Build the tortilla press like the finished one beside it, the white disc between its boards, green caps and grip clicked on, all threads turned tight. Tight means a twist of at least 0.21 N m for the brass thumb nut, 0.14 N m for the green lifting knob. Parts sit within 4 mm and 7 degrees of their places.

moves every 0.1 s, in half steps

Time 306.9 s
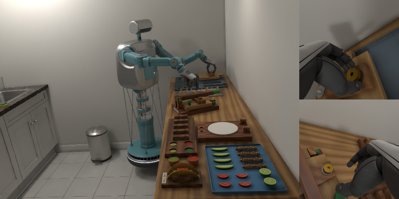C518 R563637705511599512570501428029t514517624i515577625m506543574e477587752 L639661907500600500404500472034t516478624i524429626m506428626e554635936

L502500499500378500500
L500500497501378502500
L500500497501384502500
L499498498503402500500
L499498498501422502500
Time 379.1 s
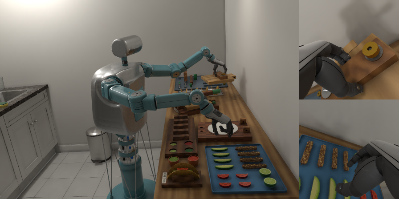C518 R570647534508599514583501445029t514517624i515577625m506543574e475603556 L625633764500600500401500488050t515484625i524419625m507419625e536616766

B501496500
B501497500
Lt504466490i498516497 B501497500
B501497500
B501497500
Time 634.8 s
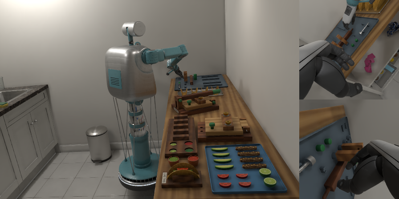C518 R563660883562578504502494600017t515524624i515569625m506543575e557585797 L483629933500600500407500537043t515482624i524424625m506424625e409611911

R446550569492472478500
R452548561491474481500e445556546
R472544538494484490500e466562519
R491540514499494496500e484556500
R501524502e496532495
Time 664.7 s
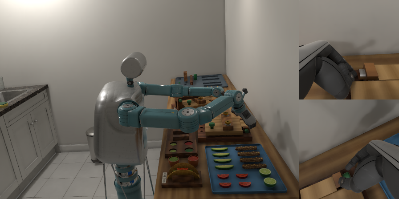C518 R616658580513569571555555437008t516532623i516567624m506544574e530622529 L622670626501574433401493491000t521456580i518452625m506456575e531634688

R513514491508442482500t501512496i502485496m500500499
R512514489508442482500t500497500i500500501m500500501
R512514492507446481500i499502501m500500501
R510512494507452483500
R505516496505466488500
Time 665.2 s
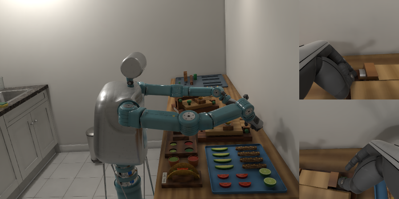C518 R618662578486563576585547476012t515528624i515567625m506544574e531627534 L622670626501574433401493491000t521456580i518452625m506456575e531634688

R497518500502480493500
R496514498
hold
hold
hold
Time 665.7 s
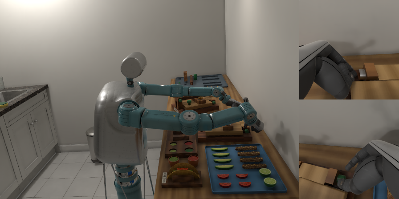C518 R617664578482563575588544484014t515527624i515567625m506544575e532628536 L622670626501574433401493491000t521456580i518452625m506456575e531634688

R497508505
R495516512499498498500
R492520515
R492518512
R492518507
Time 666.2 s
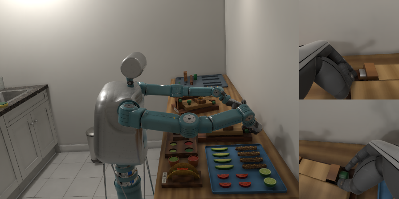C518 R616668581481564575589544485013t516527624i515567625m506544575e531631534 L622670626501574433401493491000t521456580i518452625m506456575e531634688

R494516502
R494512502
Rt498497501
R498502501t498496501
R498502501500500500500
Rt497495501
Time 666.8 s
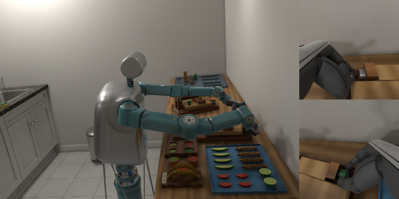C518 R615670581482564575589544485012t516529624i515567625m506544575e531632533 L622670626501574433401493491000t521456580i518452625m506456575e531634688

R498502501
Rt498499501i500498500
Rt499503500i500495500
Rt499504500
Rt499501500i500495500
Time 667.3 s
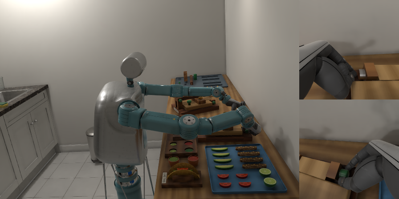C518 R615670581481564575589544485008t516531624i515563626m506544575e530632533 L622670626501574433401493491000t521456580i518452625m506456575e531634688

Rt500499500i500499500
Rt500503499i501495499m500500499
Rt500506498i501494498m500500497
hold
Rt500506499i501494498m500500497
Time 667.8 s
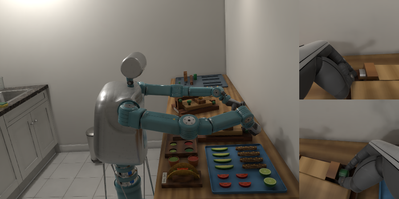C518 R615670581481564575589544485007t516531624i516562625m506544572e530632533 L622670626501574433401493491000t521456580i518452625m506456575e531634688

Rm500500497
Rm500500497
Rm500500497
R499500496
R499500493m500500497
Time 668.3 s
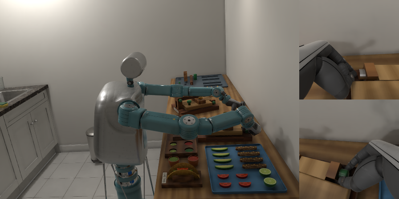C518 R615670581482564575589544485007t516531624i516562625m507544568e530632533 L622670626501574433401493491000t521456580i518452625m506456575e531634688

R499500490
R499500490
R499500490m500500498
hold
hold
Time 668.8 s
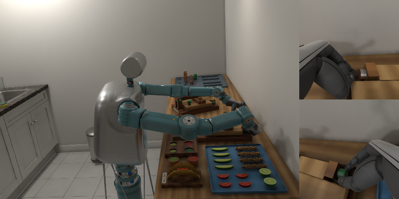C518 R615670580481564575589544485007t517531624i516562625m507544565e530632532 L622670626501574433401493491000t521456580i518452625m506456575e531634688

hold
R501500502
R502500509
hold
R501500504i500495499
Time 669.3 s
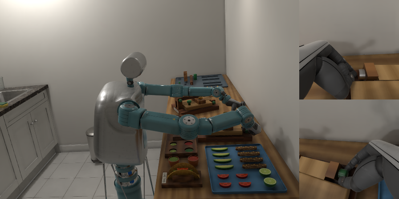C518 R615670581482564575589544485007t516531624i516562625m507544565e530632533 L622670626501574433401493491000t521456580i518452625m506456575e531634687

hold
Rm500500501
hold
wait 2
R500502503
Rm500500499
